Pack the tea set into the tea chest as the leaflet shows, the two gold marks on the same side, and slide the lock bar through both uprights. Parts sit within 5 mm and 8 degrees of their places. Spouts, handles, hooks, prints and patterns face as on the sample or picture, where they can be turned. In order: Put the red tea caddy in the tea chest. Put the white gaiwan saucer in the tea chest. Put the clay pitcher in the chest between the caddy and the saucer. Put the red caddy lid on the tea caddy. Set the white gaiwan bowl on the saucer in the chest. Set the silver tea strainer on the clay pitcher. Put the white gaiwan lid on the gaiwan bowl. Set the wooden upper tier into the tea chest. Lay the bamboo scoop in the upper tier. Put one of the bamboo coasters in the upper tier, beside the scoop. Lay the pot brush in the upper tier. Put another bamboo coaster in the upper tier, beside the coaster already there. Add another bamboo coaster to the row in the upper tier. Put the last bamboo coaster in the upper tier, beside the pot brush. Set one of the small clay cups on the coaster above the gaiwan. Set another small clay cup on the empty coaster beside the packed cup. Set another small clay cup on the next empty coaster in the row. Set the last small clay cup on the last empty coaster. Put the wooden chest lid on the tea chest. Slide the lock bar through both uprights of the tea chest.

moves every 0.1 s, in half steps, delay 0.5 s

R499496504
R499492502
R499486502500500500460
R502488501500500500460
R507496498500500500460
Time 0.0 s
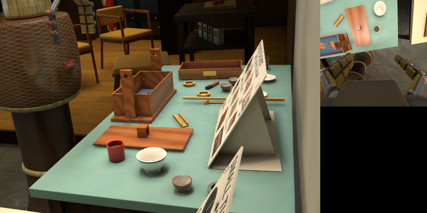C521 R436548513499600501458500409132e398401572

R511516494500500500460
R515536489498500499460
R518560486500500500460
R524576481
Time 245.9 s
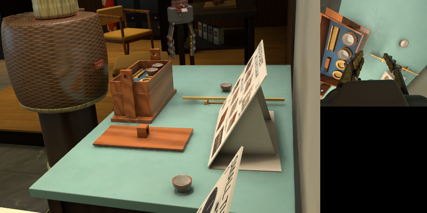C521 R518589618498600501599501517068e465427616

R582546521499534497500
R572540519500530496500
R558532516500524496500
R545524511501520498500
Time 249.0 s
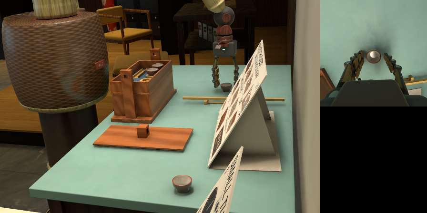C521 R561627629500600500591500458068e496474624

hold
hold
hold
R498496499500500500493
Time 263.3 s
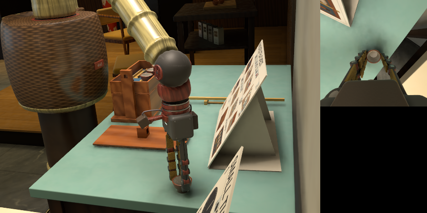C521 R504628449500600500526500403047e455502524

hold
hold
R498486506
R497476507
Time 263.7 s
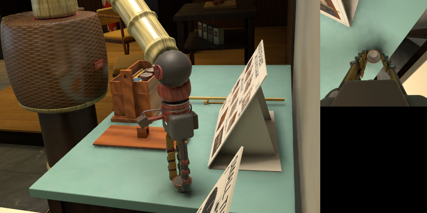C521 R504628448500600500526500403047e455502525

R499456515
R501444526
R504436545502498501500
R505438564502496501500
R508442585502494501500
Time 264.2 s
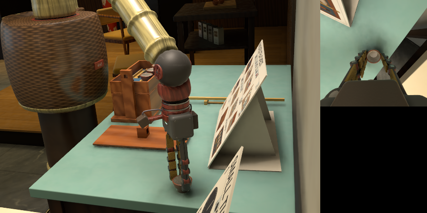C521 R504627449500600500526500403047e455501525

R509446600502494501500
R510450609502494501500
R511450611502494501500e511430556
R512450609502494501500e509440559
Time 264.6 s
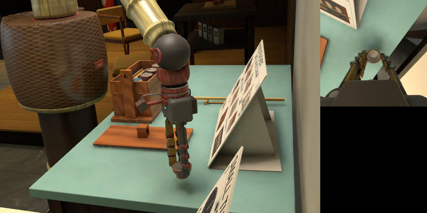C521 R504618453500600499526499404047e456488527

R512450609502494501500
R510450609502494501500
R510452609502492501500
R511452611502492501500
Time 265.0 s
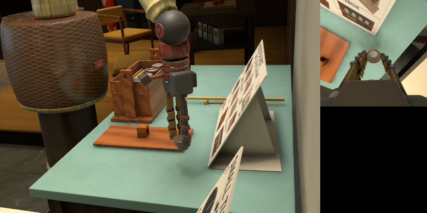C521 R506608472500600499530499405047e458468536

R511452611502494501500
R504452611502494501500
R498456611502494501500
R486460610502492501500
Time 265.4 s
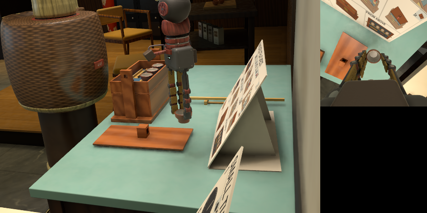C521 R509598493500600499534499406047e458453549

R472468611502492501500
R460474609504492500500
R451480605503494499500
R442486600502494501500
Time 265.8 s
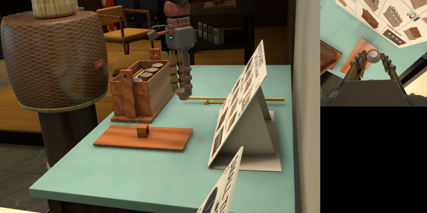C521 R511589515500600499539499408047e458440562

R435492597502492501500
R428496592504492501500
R423500588502492501500
R420502581502494501500
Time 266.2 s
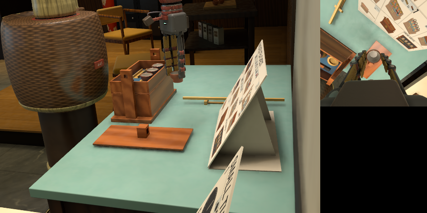C521 R506582538501600499544499410047e454429575

R419506576502494501500
R431506563502494501500
R443506549
R461502530
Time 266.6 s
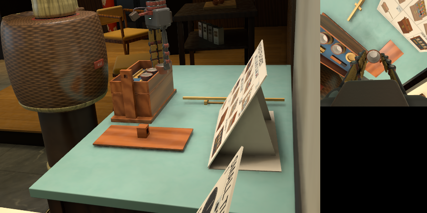C521 R494581558501600499548499412047e447421586

R473502520502498501500
hold
R495498502
hold
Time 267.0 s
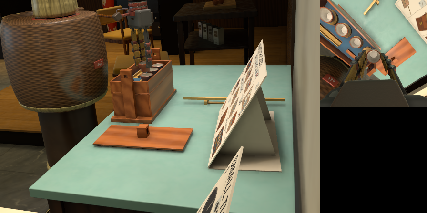C521 R478582574501600500552499415047e441417593

R496496499
hold
hold
R497498497
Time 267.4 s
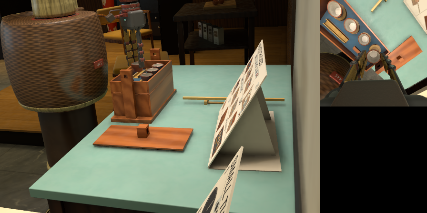C521 R473583579501600500553500415047e439416595

hold
R497498497
hold
hold
hold
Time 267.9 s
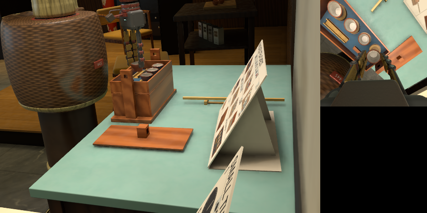C521 R473583578501600500553500415047e438416595

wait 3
R498504499499500502500
R497516501
R497532501
R498544499
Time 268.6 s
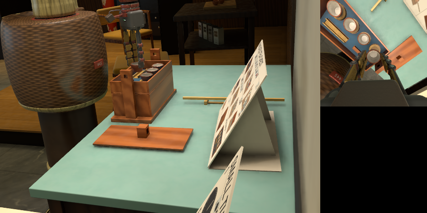C521 R473583578501600500553500415047e439416595

R500546496
R501540492
R499530491498500499500
R498524495
R497518497
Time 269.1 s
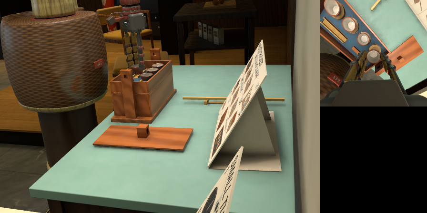C521 R473587578499600500553500415047e442419594

R499512497
R498506499
hold
hold
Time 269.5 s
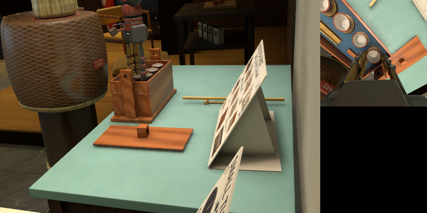C521 R473596577499600500553500415047e448426590

R498500499500500500510
hold
hold
hold
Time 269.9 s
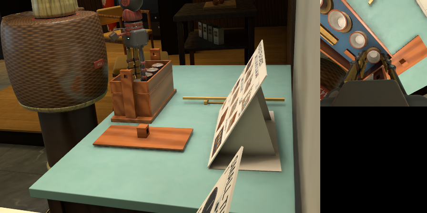C521 R473599577499600499553500415047e449429589

hold
R496496500
R496490500
R496482500
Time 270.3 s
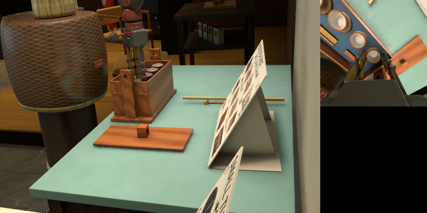C521 R473599577499600499553500415049e450429589

R497470503
R495456507
R497440507
R495432507
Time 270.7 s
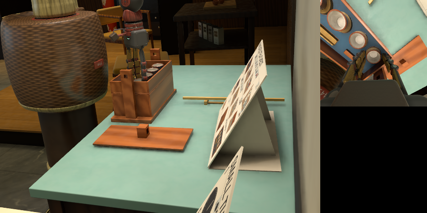C521 R473599577499600499553500415057e450429589

R495430502
R496428499
R499434487502504501500
R500444472502510501500
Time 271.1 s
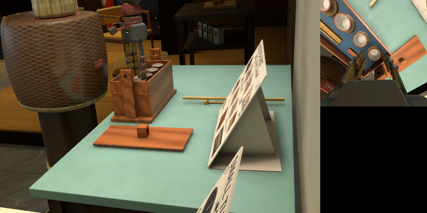C521 R473592578500600499553499415057e446424591

R500464449502518501496
R501486430500522500500
R501508415500528500500
R503522403500532500500
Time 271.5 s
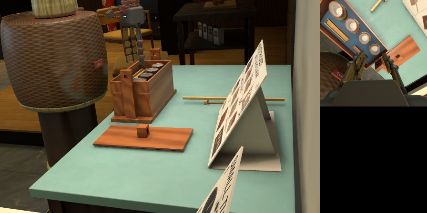C521 R473578578500600499553499415057e437414596

R503532396500536500500
R505538393498536499500
R503546396497538501500
R502554405496538500500
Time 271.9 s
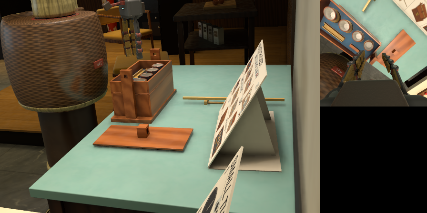C521 R473573567500600500542500409057e433410594

R502564417496538499500
R501572432496538499500
R500576449498536499500
R500574466498532499500
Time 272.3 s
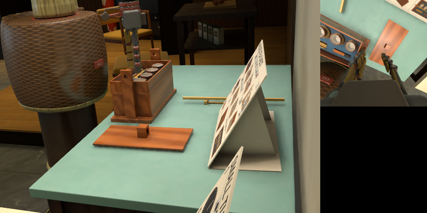C521 R475580546500600501518501402053e437417580

R501566481498526499500
R501556492496522499500
R501542498496516499500
R499526502498510499500
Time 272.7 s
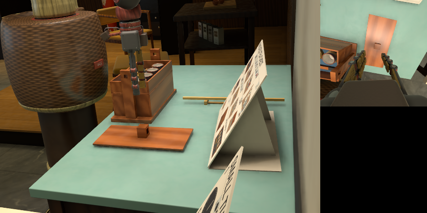C521 R475594530500600501492501400053e443429566

R499512502
hold
hold
hold
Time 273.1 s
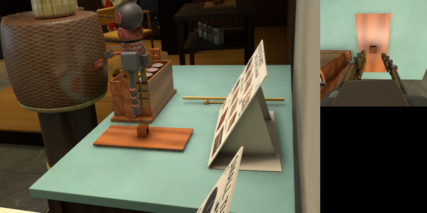C521 R475607526500600501474501403053e447441558

hold
hold
R500498504
hold
